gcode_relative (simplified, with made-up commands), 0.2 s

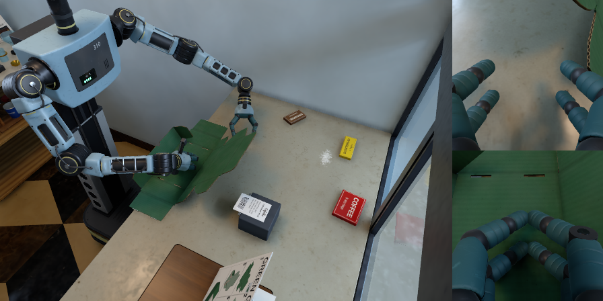R 480 26 29, -1 75 -67, 100 1 0, 0, tips 19 -6 130, 19 7 131, -19 7 129, -19 -7 129. L 614 247 38, 33 -74 -58, -91 -41 0, 64, tips 19 40 131, 19 -40 131, -19 -40 131, -19 40 131. Base. Camera 1007 -689 1024, -31 61 -73, 89 46 0

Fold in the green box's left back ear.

T1 G91 G1 X-0.1 Y-0.3 Z0.1
T2 G91 G1 X-19.0 Y-19.1 Z-1.1 A-0.2 B3.2 C-0.6 S64.0
